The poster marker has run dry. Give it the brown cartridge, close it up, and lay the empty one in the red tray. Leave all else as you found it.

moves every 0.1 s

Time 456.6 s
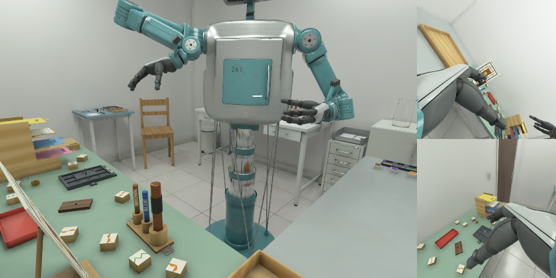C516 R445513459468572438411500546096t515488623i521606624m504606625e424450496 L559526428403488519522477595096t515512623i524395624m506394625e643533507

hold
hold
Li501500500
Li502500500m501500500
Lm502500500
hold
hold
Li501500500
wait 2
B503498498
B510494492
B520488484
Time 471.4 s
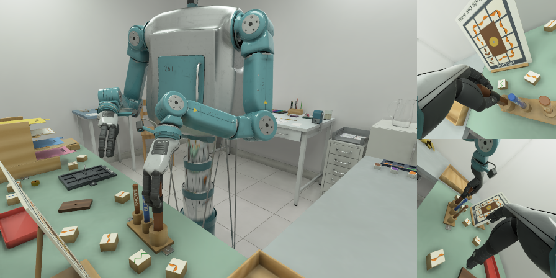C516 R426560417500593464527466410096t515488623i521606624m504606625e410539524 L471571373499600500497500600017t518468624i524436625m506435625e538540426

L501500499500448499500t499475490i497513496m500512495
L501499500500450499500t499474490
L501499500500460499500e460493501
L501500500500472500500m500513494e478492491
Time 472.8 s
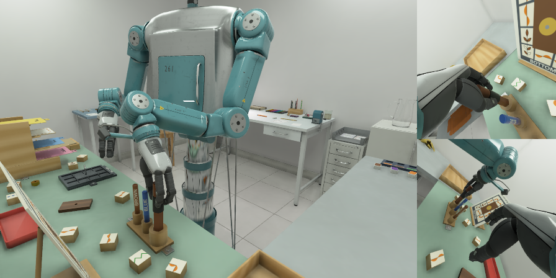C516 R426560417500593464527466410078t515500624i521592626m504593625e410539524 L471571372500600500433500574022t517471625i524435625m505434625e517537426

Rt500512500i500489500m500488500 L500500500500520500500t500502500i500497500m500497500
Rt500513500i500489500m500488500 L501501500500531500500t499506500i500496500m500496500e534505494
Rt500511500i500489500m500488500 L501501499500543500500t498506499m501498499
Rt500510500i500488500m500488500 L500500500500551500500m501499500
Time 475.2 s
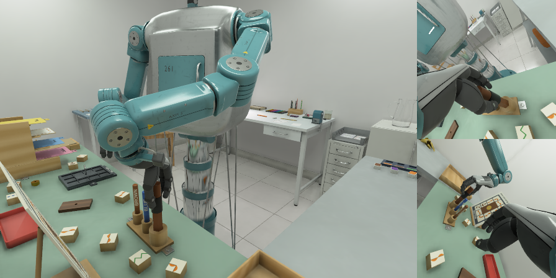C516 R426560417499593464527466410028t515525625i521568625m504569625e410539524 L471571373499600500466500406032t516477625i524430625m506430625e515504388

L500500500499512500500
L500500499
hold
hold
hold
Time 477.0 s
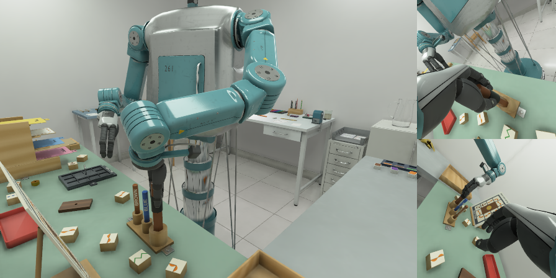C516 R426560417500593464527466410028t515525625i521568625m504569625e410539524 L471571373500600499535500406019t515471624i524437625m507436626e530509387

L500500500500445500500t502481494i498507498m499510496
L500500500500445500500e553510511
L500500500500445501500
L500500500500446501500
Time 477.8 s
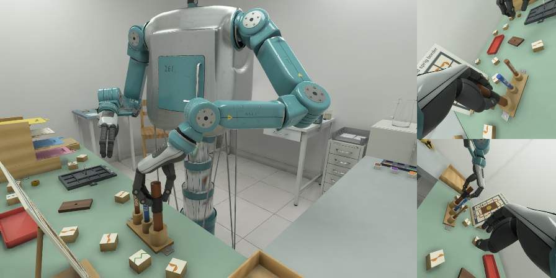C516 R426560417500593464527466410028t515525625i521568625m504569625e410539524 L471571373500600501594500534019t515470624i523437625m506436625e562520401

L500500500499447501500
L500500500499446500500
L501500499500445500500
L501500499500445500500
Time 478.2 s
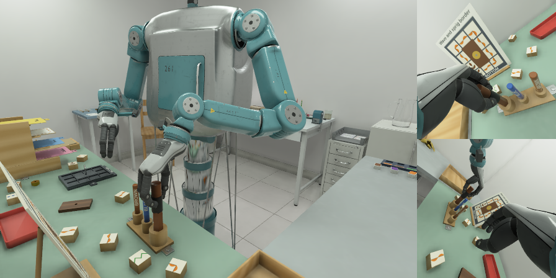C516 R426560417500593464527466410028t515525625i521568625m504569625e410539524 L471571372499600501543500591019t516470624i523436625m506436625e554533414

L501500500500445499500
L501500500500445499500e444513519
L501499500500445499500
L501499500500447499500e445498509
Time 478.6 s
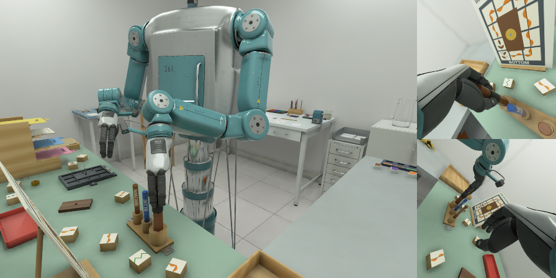C516 R426560417499593464527466410028t515525625i521568625m504569625e410540524 L471571372499600501464499593018t517470624i523436625m506437625e531539423

L501500500500456499500t500482494i499508497
L501500500499469499500
L501500501500483499500
L501500500500494500500
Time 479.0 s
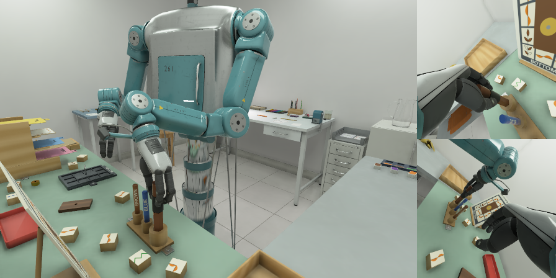C516 R426560417500593464527466410028t515525625i521568625m504569625e410539524 L471571373500600500431500572018t516470624i524437625m506437625e517537425

L500500500500499500500
hold
hold
L500500500500501500500t499489497i499505499m500505498
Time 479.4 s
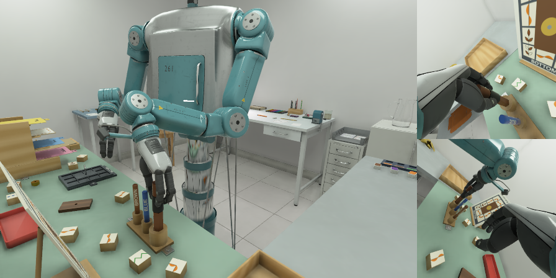C516 R426560417500593464527466410028t515525625i521568625m504569625e410539524 L471571373500600500431500572018t516470624i524437625m506437625e517537425

L501500500500502500500t500498500i500501500m500501500
L501500500500504500500t500501500i500499500m500499500
L500500500500506500500t500501500i500499500m500499500
L500500500500514500500t500501500i500498500m500498500
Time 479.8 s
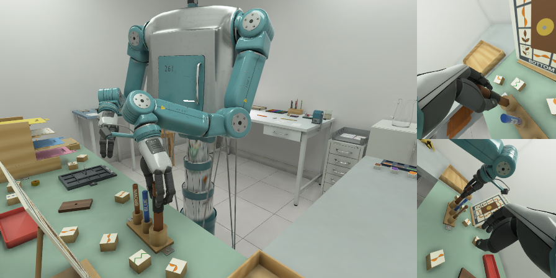C516 R426560417500593464527466410028t515525625i521568625m504569625e410539524 L471571373500600500436500577022t516473625i524435625m506435626e518537425

L500500500500525500500t500502500i500497500m500497500
L500500499500538500500t500504500i500496500m500496500
L500500499500548500500i500497500m500496500e551501487
L500500500500552500500i500499500
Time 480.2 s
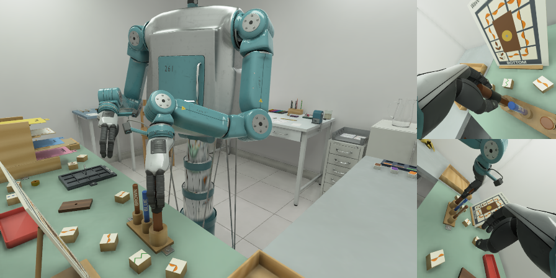C516 R426560417500593464528466410028t515525625i521568625m504569625e410539524 L471571372500600500490500600030t516476625i524431625m506431626e533539422

L500500500500553500500t499501500i500499500
L499500501500554501500
L499500500500554501500m501500500e548475472
L500499500501553501500
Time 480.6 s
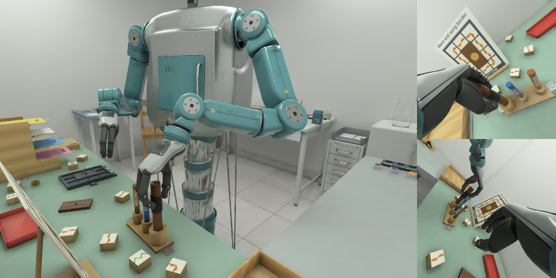C516 R426560417500593464527466410028t515525625i521568625m504569625e410539524 L471571373501600499564500577031t515477625i524431625m506430626e555532413

L500499500501553500500
L500499499500552500500
L500499498500551501500
L500499498501551501500
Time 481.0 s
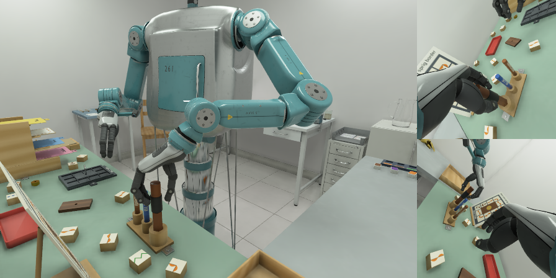C516 R426560417499593464527466410028t515525625i521568625m504569625e410540524 L471571373501600499599499512031t515477625i524431625m507430626e563519399

L500499498501551500500
L499499499501552500500
L499499500501553500500
L499499500500554500500
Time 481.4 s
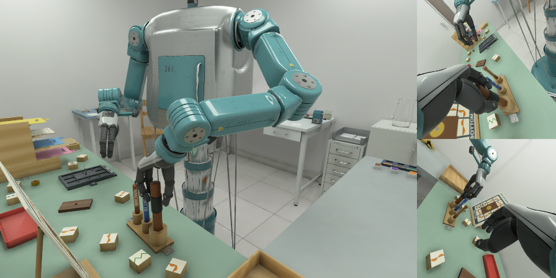C516 R426560417499593464527466410028t515525625i521568625m504569625e410540524 L471571373500600500580500440031t515477625i524431625m507430626e552513391

L499499500500554500500
L499500500500554500500
L500500500500554500500
L500500500499553499500
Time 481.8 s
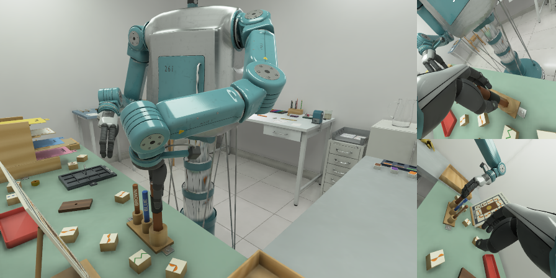C516 R426560417499593464527466410028t515525625i521568625m504569625e410540524 L471571373499600500514500401031t515477625i524431625m507430626e530508386

L500500500499553499500
L500500500499544499500
L500500499499532499500
L501500499499518499500
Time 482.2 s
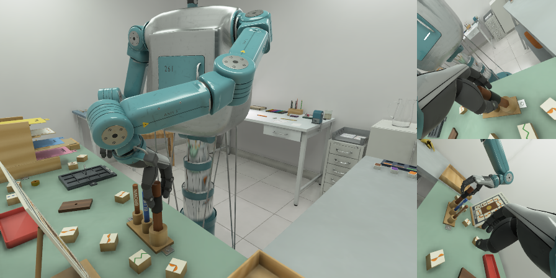C516 R426560417499593464527466410028t515525625i521568625m504569625e410540524 L471571373499600500458500409031t515477625i524431625m507430626e514504388

hold
hold
L500500500500500500500
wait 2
L500501500500499500500t500494500i500504501m500505500
L500501500500498500500m500506500
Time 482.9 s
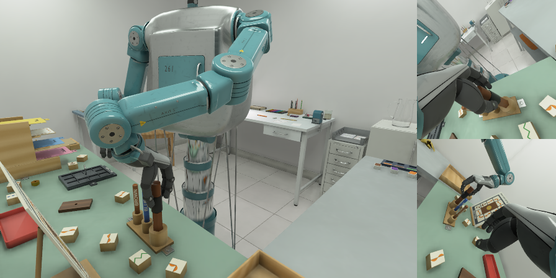C516 R426560417500593464527466410028t515525625i521568625m504569625e410540524 L471570373500600500456500410030t515476625i524431625m507431626e513504388

L500500500500497500500t500494500i500505500m500506500
L500500500t500497500i500507500m500506500
L500500500500498500500t500500499i500507499m500501499
L500500500500496500500i500506499
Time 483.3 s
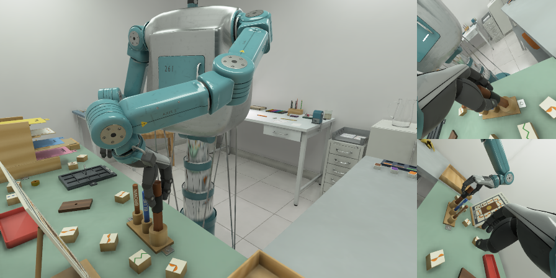C516 R426560417499593464527466410028t515525625i521568625m504569625e410540524 L471571373500600500459500409021t515473625i524438626m507436626e514504388

L500500500500489500500t500492498i500502499m499504498
L500500500500481500500t501484497i499504499m499508498
L500500500500466500500t502482496i499505498
L500500500500453500500m500508498e541510496
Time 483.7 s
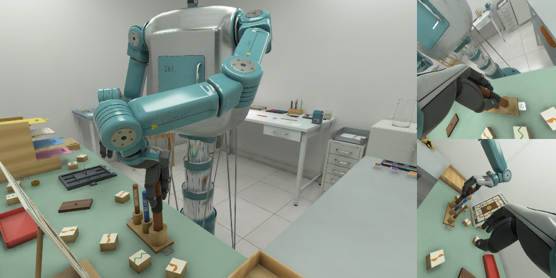C516 R426560417500593464527466410028t515525625i521568625m504569625e410540524 L471571373500600500488500401019t515471625i524439626m506436626e520506387

L500500500500447501500i498507498m500508497
L500500500500446501500t502482495i498508497m500510496
L500500500500446501500t502480494i498509497
L500500500500446501500m499510496
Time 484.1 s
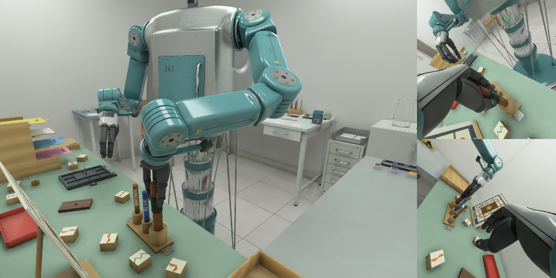C516 R426560417500593464527466410028t515525625i521568625m504569625e410539524 L471571373500600499561499421018t515471625i524439625m507437626e542512388

L500500500500446501500t503480494
L500500500501446501500
L500500500501447501500
L500500500500448500500e524515523
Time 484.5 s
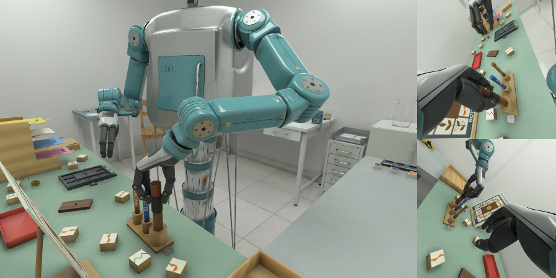C516 R426560417500593464527466410028t515525625i521568625m504569625e410539524 L471571373500600500599500488018t515471625i524439625m506437626e559515395

L501500500499448500500
L500500499499448500500
L500500499500447500500
L501500499500446500500
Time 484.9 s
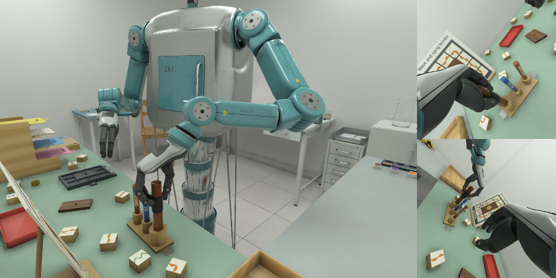C516 R426560417500593464527466410028t515525625i521568625m504569625e410539524 L471570373500600501581500559018t515471625i524438625m506437626e561526406

L501500499499445500500
L501500499499444499500
L501500500499445499500
L501500500500445499500
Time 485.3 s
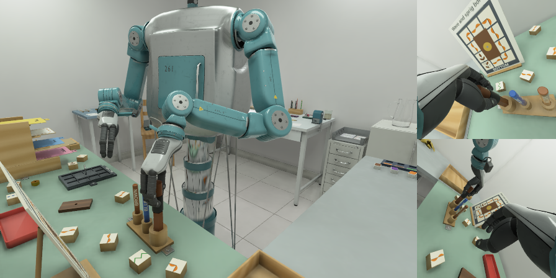C516 R426560417499593464527466410028t515525625i521568625m504569625e410540524 L471570372499600500513500599018t516471625i524438625m506437626e543537419

L501500500500446500500e445505513
L501500501500447500500
L500500501500456499500
L500500501500468499500
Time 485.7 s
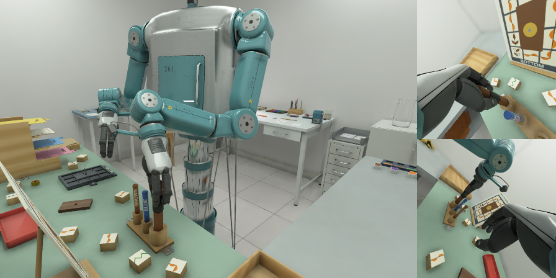C516 R426560417499593464527466410028t515525625i521568625m504569625e410540524 L471570372499600500442499582018t516471625i524438625m506437626e521538424

L500500500500483499500t501480494m500511495
L500500500500494500500
hold
hold
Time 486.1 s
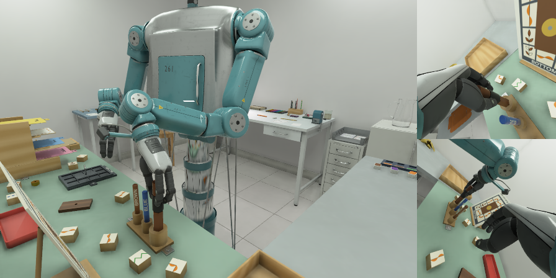C516 R426560417500593464527466410028t515525625i521568625m504569625e410540524 L471570372499600500430500572018t515471625i524439625m506437625e517537425

L500500500500501500500t500488497i499506499m500506498
L500500500500502500500t500498500i500501500m500501500
L500500500500504500500t500501500i500499500m500499500
L500500500500507500500t500501500i500498500m500499500
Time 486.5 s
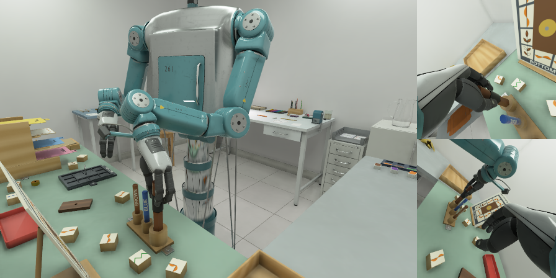C516 R426560417500593464527466410028t515525625i521568625m504569625e410539524 L471570372499600500434500575021t516473625i524437626m506436626e517537425

L500500500500515500500t500501500i500498500m500498500
L500500500500525500500t500502500i500497500m500497500
L501500500500537500500t500505499i500493499m500494499
L501500500499547500500
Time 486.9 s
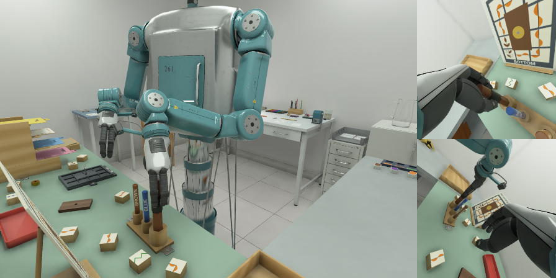C516 R426560417500593464527466410028t515525625i521568625m504569625e410539524 L471570372500600500471500596029t516476625i524432625m506431625e528539424

L500500500499552500500t500502500i500496500m500497500
L499500500500554500500e555489479
L499500500500554500500t500499500
L500500500500554500500
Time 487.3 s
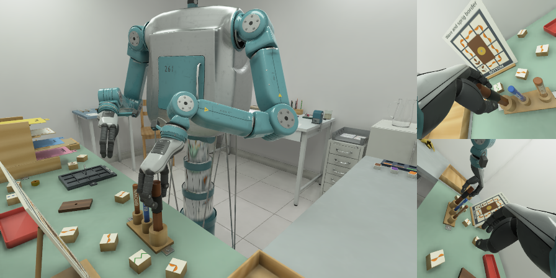C516 R426560417500593464527466410028t515525625i521568625m504569625e410540524 L471571373501600499547500588032t516477625i524430626m506429626e550535416

L500499500501553500500m501500500
L500499499501553501500
L500499499501552501500
L500500498501551501500
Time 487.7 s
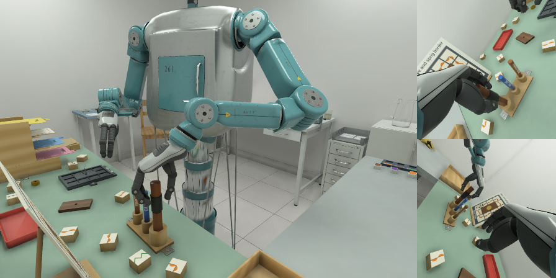C516 R426560417499593464527466410028t515525625i521568625m504569625e410540524 L471571373501600499595499530032t516477624i524430626m507429626e562522403

L500499498501551500500
L500499498500551500500
L499499499500552501500
L499499499501553501500
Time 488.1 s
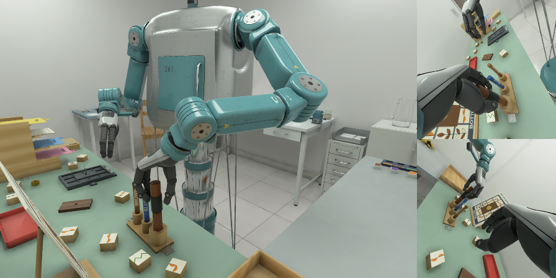C516 R426560417499593464527466410028t515525625i521568625m504569625e410540524 L471571373500600499590500457032t516477624i524430626m507429626e556514393

L499499500501553500500
L499499500500554500500
L499499500499554500500
L500500500499554499500
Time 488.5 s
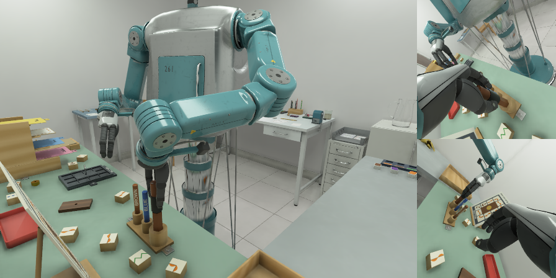C516 R426560417499593464527466410028t515525625i521568625m504569625e410540524 L471570373499600500533500406032t516477624i524430626m507429626e536510387

L500500500499554499500
L500499500499553499500
L500499500499544499500
L500500500499532499500
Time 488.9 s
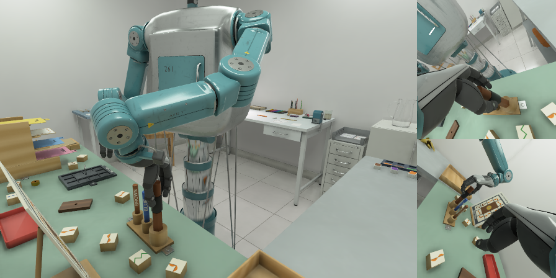C516 R426560417499593464527466410028t515525625i521568625m504569625e410540524 L471570373499600500466500406032t516477624i524430626m507429626e517505387

L500501500500518499500
L500500499
hold
L500500500
hold
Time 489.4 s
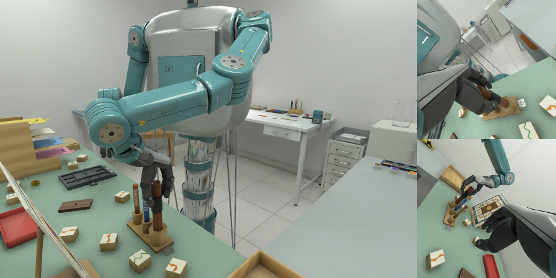C516 R426560417500593464527466410028t515525625i521568625m504569625e410540524 L471570373500600500456500410032t516477624i524430626m507429626e513504388

Lt499495500i500505500m500505500
L500500500500499500500i500506500m500506500
L500500500500498500500t500495500i500506500
L500500500500497500500t500495500i500506500m500506500
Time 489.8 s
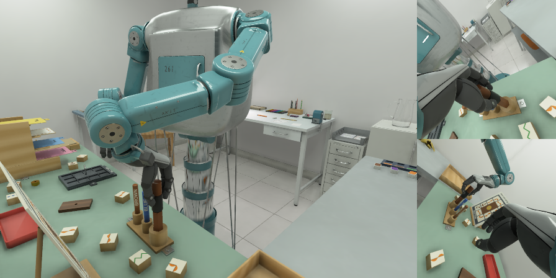C516 R426560417500593464527466410028t515525625i521568625m504569625e410540524 L471570373500600500458500409022t515473625i524436626m507434626e513504388

L500500500500497500500t500501500i500506500m500501500
L500501500500498500500t500499499i500502499m500502499
L500501500500495500500t501492498i499502499m499504498
L500500500500488500500t502484496i499504498m499506497
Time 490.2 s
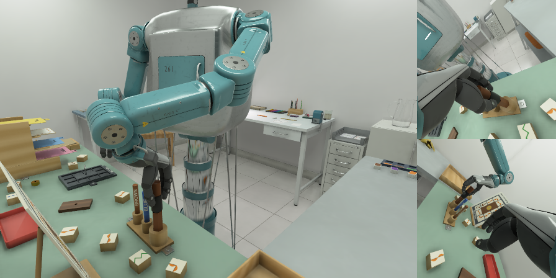C516 R426560417500593464527466410028t515525625i521568625m504569625e410540524 L471570373500600500464500407021t515473624i524438625m506436625e514504388

L500500500500477500500
L500500500500461500500i499506499m500506498e532508496
L500500500500450500500
L501500500500447501500t501485496i498507498m500507498
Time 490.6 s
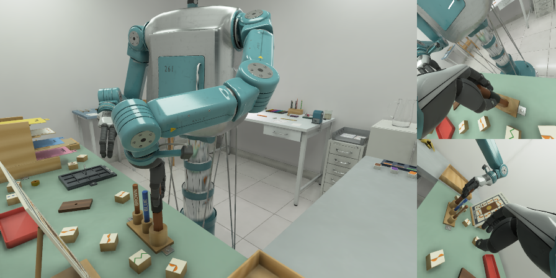C516 R426560417500593464527466410028t515525625i521568625m504569625e410540524 L471570373500600499522499402019t515471624i524438626m506436625e526508386

L500500500500446501500t502483495i498508497m500509497
L500500500500445500500t502481494e555512510
L500500500500445501500
L500500500500446501500
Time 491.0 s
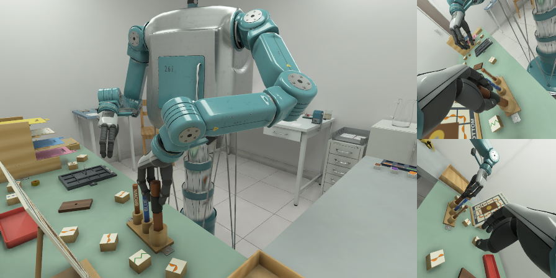C516 R426560417500593464527466410028t515525625i521568625m504569625e410540524 L471570373500600499585499448019t514471624i524438625m507436626e549513390

L501500499500446501500
L500500500500447501500e530513522
L500500500500448501500e519520527
L501500500500447501500
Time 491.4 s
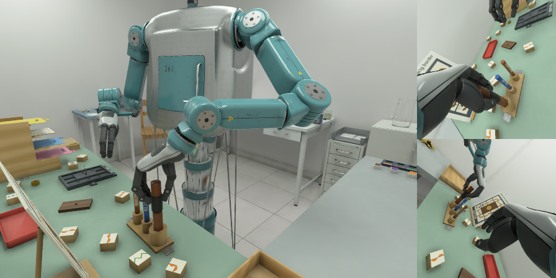C516 R426560417500593464527466410028t515525625i521568625m504569625e410539524 L471570373500600500598500522019t514471624i524438625m507435626e562519399

L501500499500446500500
L500500499500446500500
L500500499499445500500
L501500499499445499500t504483495m499510496
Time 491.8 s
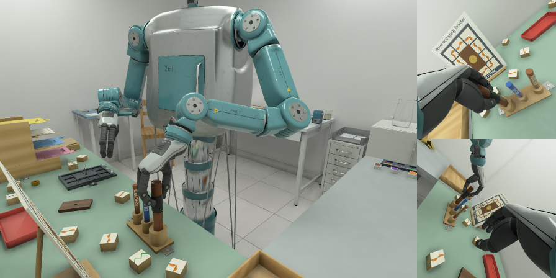C516 R426560417500593464527466410028t515525625i521568625m504569625e410539524 L471570373499600500553500585019t514470624i524438625m507436626e556531412

L501500499500445499500
L501500500500445499500
L501500501500445499500e445509516
L501500501500445499500
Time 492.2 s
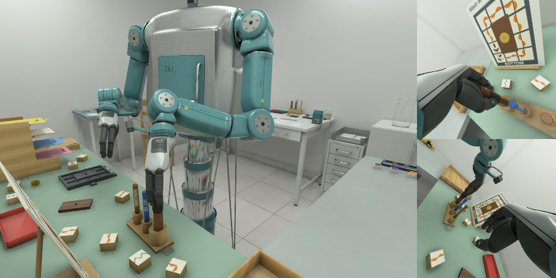C516 R426560417499593464527466410028t515525625i521568625m504569625e410539524 L471570372499600500476500597019t516471624i524438625m506436625e535539422

L501500500500449499500
L500500501500461499500t501482494i499509497
L500500501500475500500
L501500500500488500500
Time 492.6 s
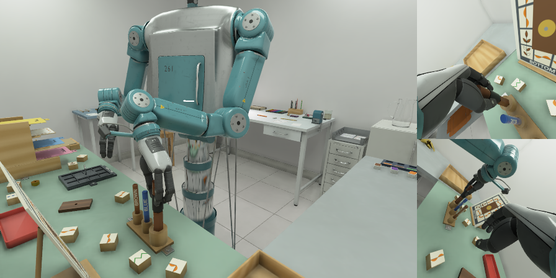C516 R426560417500593464527466410028t515525625i521568625m504569625e410539524 L471570372499600500432500573018t515471624i525438625m506436625e517537426

hold
L500500500
L500500500500500500500
Lt501484495i498507498m500508497
L500500500500501500500t501493498i499503499m500504499
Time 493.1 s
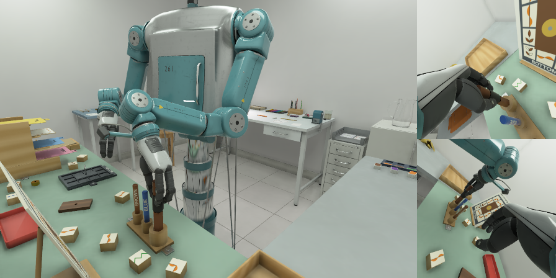C516 R426560417500593464527466410028t515525625i521568625m504569625e410539524 L471570372500600500430500572019t515471624i524438625m507436625e516537426

L500500500500502500500t501500500i500499500m500499500
L500500500500503500500t500501500
L500500500500504500500t500501500i500498500m500498500
L500500500500512500500t500502500i500498500m500498500
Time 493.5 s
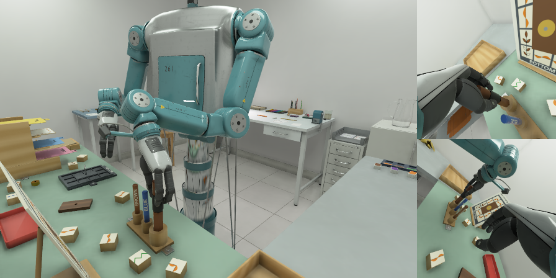C516 R426560417500593464527466410028t515525625i521568625m504569625e410539524 L471570372500600500435500576023t515473624i525436625m507434626e517537426

L500500500500522500500t500503500i500496500m500496500
L500500500500534500500t500504500i500494500m500496500
L500500500500545500500t500502500e548503490
L500500500500551500500i499497500
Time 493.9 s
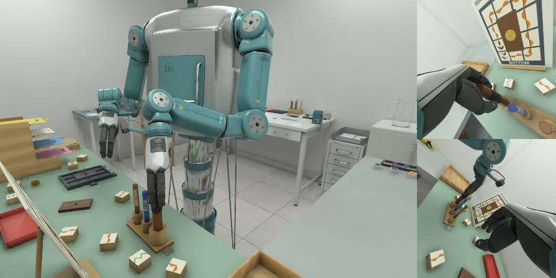C516 R426560417500593464527466410028t515525625i521568625m504569625e410539524 L471570372500600500484500599031t515476624i525431625m507430626e531539424

L500500500500553500500
L500500500500554500500e554485478
L500500500500554501500
L500500500501553501500
